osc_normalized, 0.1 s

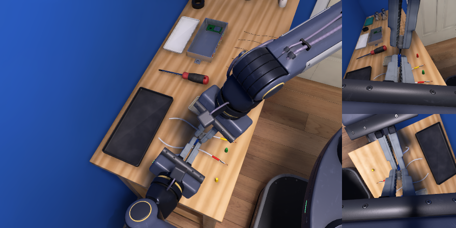R 490 74 241, 36 23 -90, 89 -37 26, 10. L 506 91 206, -5 -95 -31, -93 16 -34, 5. Camera 391 322 811, 29 -41 -86, -90 -42 -11

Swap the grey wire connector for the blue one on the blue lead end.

[-0.001, 0.000, -0.003, -0.074, -0.044, 0.173, 1.00, 0.000, 0.000, 0.000, 0.000, 0.000, 0.000, 1.00]
